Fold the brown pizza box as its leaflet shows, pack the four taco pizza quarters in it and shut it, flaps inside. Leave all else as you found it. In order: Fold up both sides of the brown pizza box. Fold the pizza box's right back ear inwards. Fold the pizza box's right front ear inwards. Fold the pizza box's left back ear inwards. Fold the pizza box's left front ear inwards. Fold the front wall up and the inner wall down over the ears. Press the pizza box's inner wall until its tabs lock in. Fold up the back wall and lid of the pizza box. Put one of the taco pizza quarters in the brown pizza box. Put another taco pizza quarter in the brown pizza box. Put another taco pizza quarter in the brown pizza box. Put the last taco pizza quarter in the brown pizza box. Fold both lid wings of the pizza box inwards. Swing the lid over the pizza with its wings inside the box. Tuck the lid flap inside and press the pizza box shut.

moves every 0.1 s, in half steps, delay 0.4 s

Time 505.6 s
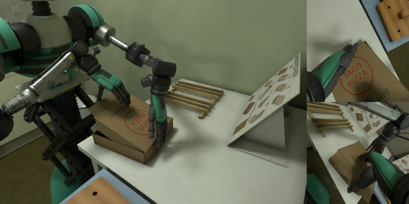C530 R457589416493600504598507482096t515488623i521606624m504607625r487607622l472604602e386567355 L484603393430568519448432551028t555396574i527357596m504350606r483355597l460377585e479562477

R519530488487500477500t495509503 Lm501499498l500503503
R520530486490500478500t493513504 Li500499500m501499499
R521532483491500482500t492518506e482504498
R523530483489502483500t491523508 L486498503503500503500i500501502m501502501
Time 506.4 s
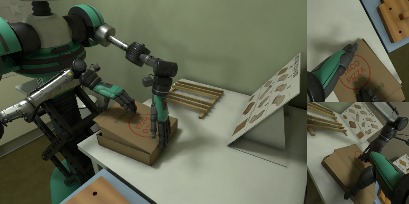C530 R463600412519598490596479483096t521474617i521606624m504607625r487607622l472604602e379571355 L486603393431570518447433552033t555396574i527353593m504343597r482352594l460372578e480562477

Rt498508501 Ll501507509
Rt499505501i500497501 Li500502502m500500501
Rt500502500i500497501 Li501500500r500500501
Rt501500500 Lr500499498l501507507
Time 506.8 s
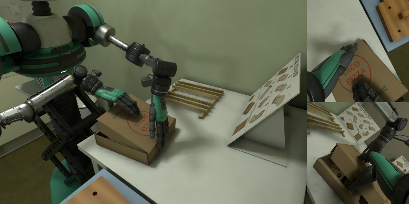C530 R466601411525596486595472484096t512494625i521607623m504607625r487607622l472604602e378572355 L485602393430569519448432551031t555396574i527355595m505346600r482356597l459374581e480562477

Rt501500500 Li500499499m500500499r500498497
Rt501499500 Lm500499498r500500499
Rt501500500 Ll501505505
Rt502500500 L494500500501500502500m500499498r500497497l500504504
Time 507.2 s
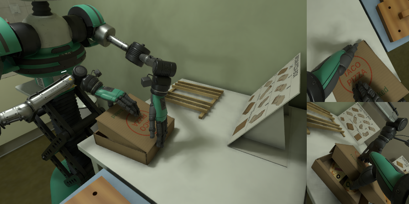C530 R466602411526596486595472484095t512496625i521606624m504607625r487607622l472604602e377572355 L485602393430569519447432551030t555396574i527357598m505346602r482357600l460377585e480562477

Lm500498497r500497496l500504503
Rt501501500 Ll501504503
Rt501502500i500497500 Lm500497497r500496495l501503502
L496500501r500497496
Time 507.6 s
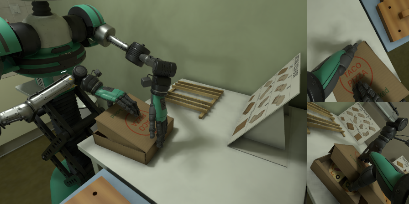C530 R466602411525596486595473484096t514491624i521606624m504607625r487607622l472604602e378571354 L485602393430569519447432551029t555396574i527356597m505348604r483358601l460379588e480562477

Ri500496501 Lm500497496l501503503
Rt500504501i499495502 Lm500498497l501503503
Rt500505501i499494502 Lm500500499r499497496
Rt500504501i499492502 Lm500501501r499497496l501502502
